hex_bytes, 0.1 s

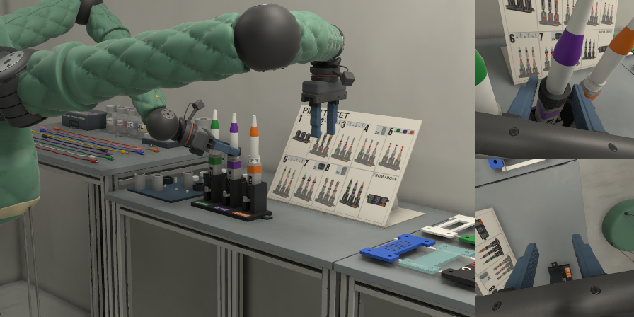R 203 317 1835, 0 100 0, -71 0 -70, 46. L -13 421 2129, 91 37 19, 21 0 -98, 44. Camera 591, 0 20 98, 100 0 0

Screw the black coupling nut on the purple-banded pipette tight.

7FB7FD7FF8008008009528007F98069D17FC73D989
